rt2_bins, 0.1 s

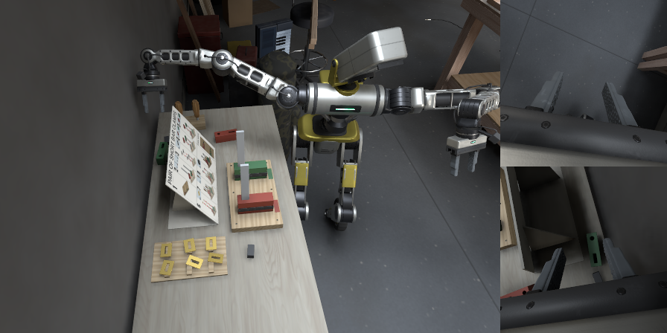R 100 -764 251, 58 6 -81, 10 -99 -1, 54. L 386 358 265, 40 14 -91, 34 -94 0, 57. Base. Camera 1177 -301 1102, -68 -5 -74, -6 100 -1

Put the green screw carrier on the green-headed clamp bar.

0 128 128 115 128 129 127 130 128 128 128 128 128 128 124 128 128 128
